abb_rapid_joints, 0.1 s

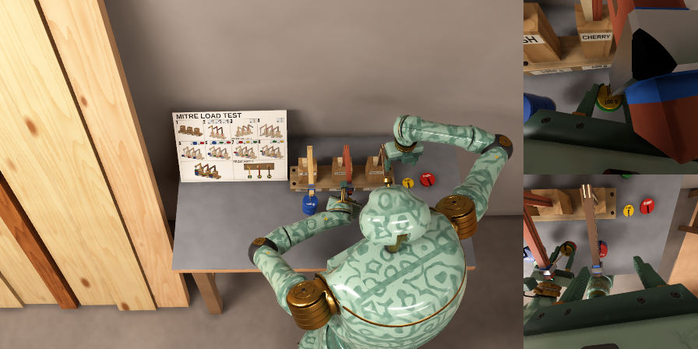R joints 62 68 -50 131 142 -137 -50, 331 -303 312, -5 -2 -100, -33 -94 3, 78. L joints 58 6 -96 98 41 -70 -106, 380 -144 119, 41 -49 -77, -77 -64 -1, 43. Torso joints 421. Base. Camera -290 501 1961, 44 -21 -87, -50 -86 -5
T_ROB_R: MoveAbsJ [62.4,67.7,-50.2,130.5,142.3,-137.5,-49.6], vmax, fine, tool0;
T_ROB_R: g_MoveTo 78.4;
T_ROB_L: MoveAbsJ [58.1,5.9,-96.2,97.7,41.4,-70.4,-106.4], vmax, fine, tool0;
T_ROB_L: g_MoveTo 42.8;
Set_torso [420.8];
Set_base [0.0,0.0,0.0];

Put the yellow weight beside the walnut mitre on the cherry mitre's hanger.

T_ROB_R: MoveAbsJ [62.4,67.7,-50.3,130.5,142.3,-137.5,-49.6], vmax, fine, tool0;
T_ROB_L: MoveAbsJ [58.0,5.9,-96.3,97.5,41.2,-70.1,-106.5], vmax, fine, tool0;
T_ROB_L: g_MoveTo 65.8;
Set_base [0.1,-0.1,0.0];
